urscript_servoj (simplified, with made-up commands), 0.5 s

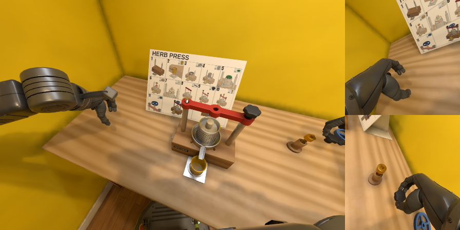R joints 144 113 -115 80 95 -83 -48, 293 -659 79, 0 0 -100, 95 31 0, 29, tips 15 23 124, 24 67 125, 6 68 126, -10 40 57, -21 41 52. L joints 103 60 -87 133 65 -84 73, 418 201 144, 0 0 -100, -100 0 0, 52, tips 15 -13 125, 24 -80 126, 7 -80 125, -10 -40 66, -22 -40 60. Torso joints 263. Base. Head -5 45. Camera 103 -8 489, 65 -6 -76, -8 -100 0
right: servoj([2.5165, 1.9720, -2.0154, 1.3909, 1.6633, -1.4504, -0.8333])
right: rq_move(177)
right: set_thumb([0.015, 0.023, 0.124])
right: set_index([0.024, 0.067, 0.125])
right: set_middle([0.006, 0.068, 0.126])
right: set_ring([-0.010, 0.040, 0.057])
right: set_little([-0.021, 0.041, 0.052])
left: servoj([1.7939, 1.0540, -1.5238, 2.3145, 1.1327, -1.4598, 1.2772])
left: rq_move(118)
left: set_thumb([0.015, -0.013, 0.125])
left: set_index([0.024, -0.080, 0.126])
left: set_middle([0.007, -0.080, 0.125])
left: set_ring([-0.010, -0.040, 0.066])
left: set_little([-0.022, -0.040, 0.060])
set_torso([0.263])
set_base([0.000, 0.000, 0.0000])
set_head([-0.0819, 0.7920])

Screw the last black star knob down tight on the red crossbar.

right: servoj([2.5034, 1.9533, -1.9655, 1.4261, 1.6759, -1.4967, -0.8001])
right: rq_move(216)
right: set_thumb([0.017, 0.043, 0.119])
right: set_index([0.023, 0.057, 0.122])
right: set_middle([0.006, 0.056, 0.122])
right: set_ring([-0.010, 0.042, 0.056])
right: set_little([-0.021, 0.041, 0.051])
left: servoj([1.7940, 1.0550, -1.5236, 2.3147, 1.1328, -1.4592, 1.2766])
left: set_little([-0.022, -0.040, 0.059])
set_base([0.000, 0.000, 0.0001])
set_head([-0.0840, 0.7917])
